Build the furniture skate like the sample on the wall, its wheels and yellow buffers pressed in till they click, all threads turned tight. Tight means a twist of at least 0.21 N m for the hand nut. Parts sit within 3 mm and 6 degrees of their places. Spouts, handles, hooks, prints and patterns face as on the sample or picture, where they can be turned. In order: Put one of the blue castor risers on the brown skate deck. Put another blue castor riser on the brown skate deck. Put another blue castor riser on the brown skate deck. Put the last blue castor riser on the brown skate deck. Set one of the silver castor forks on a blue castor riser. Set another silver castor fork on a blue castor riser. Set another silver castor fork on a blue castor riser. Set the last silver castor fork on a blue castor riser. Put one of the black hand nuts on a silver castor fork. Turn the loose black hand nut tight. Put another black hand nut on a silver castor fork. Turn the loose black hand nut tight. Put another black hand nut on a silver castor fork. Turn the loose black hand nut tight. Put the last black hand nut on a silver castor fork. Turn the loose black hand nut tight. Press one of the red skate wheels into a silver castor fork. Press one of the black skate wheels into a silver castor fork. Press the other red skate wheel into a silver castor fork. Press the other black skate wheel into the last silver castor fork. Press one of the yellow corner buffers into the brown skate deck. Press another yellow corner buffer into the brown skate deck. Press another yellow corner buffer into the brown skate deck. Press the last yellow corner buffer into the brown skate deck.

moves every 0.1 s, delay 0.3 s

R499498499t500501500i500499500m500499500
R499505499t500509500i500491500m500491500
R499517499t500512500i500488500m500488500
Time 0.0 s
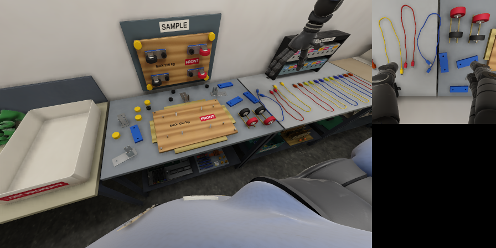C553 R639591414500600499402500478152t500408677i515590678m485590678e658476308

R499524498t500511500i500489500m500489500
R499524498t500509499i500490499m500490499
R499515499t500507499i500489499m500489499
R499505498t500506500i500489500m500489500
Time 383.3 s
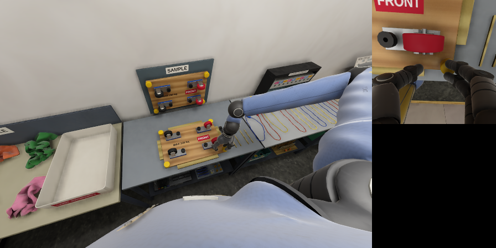C553 R563699347500600500596500526045t500465676i515533678m485533678e657561343

R499516498i500501502m500501502
R499516498
Ri500502503m500502503
Ri500502504m500502504
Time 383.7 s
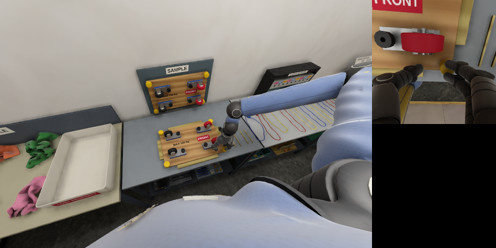C552 R563700349503600501596497526044t500465676i515532676m485532676e656562345

Ri500503504
R498513498t500494500i500509504m500509505
R498503498t500492500i500514504m500513505
R499491498i500515504m500515504
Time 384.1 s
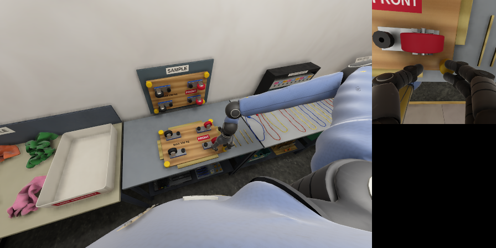C552 R563700349504600501596496526044t500465676i515532676m485532676e654562347

R500477498i500515503m500515503
R500462498i500503500m500506500e518480483
R500453500i500496498m500497498e515474486
R501450506m500494498
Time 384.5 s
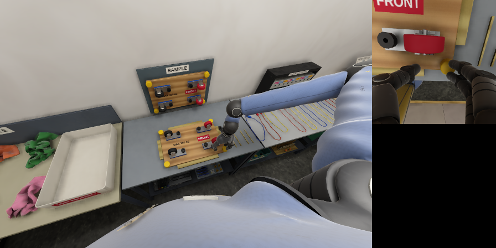C553 R563697348502600500597498526063t500458676i515544680m485543680e656561344

R503454518i500496498
R507461530m500498499
R510471537
R511480539e505489494
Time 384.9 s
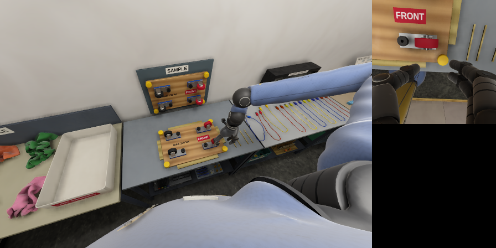C553 R563678350499600500596500526062t500458676i515542679m485542679e661552339

R508487532e500491499
R505491521
R502494510501500499500
R500497502
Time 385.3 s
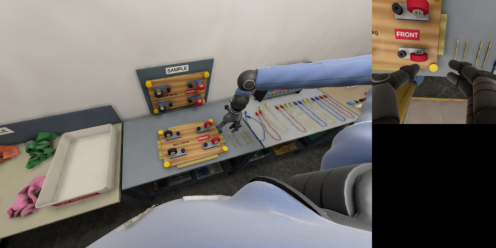C553 R568667366499600500596501526061t500458676i515541678m485541678e664545335

hold
hold
hold
hold
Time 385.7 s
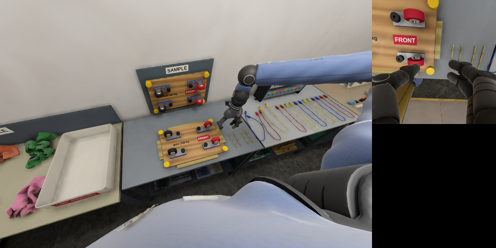C553 R569665370500600500596500526061t500458676i515541678m485541678e663543336

hold
hold
hold
hold
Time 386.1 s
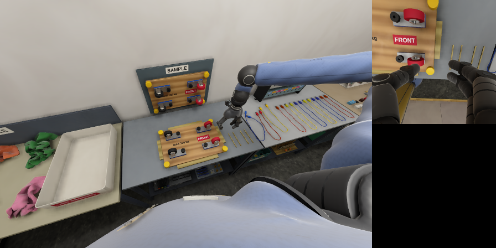C553 R569665370500600500596500526061t500458676i515541678m485541678e663543336

hold
hold
hold
hold
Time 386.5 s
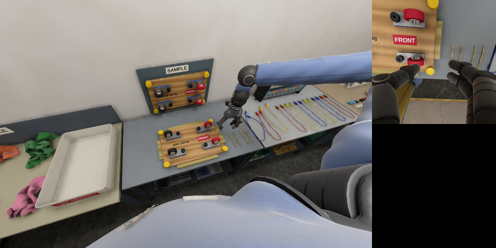C553 R569665370500600500596500526061t500458676i515541678m485541678e663543336

done
